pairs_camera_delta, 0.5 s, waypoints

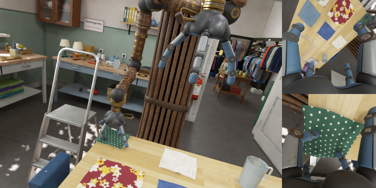R -182 265 1126, -17 92 34, -70 13 -70, 90, tips 0 -56 178, 139 0 163, -2 53 178, -145 0 159. L 175 -73 568, -16 93 34, -93 -26 25, 195, tips 0 110 179, 110 0 179, 0 -110 179, -110 0 179. Camera 1524, 17 -93 -34

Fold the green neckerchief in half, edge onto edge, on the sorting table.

R: position x=+14 y=+7 z=-5 rotation rx=+0.4 ry=-1.8 rz=-0.7 grip=+2 thumb thumb_x=+0 thumb_y=-1 thumb_z=+1 index index_x=+5 index_y=+0 index_z=-4 middle middle_x=+2 middle_y=+1 middle_z=+1 ring ring_x=+0 ring_y=+0 ring_z=+0 | L: position x=+1 y=+1 z=-1 rotation rx=+0.0 ry=-0.1 rz=+0.1
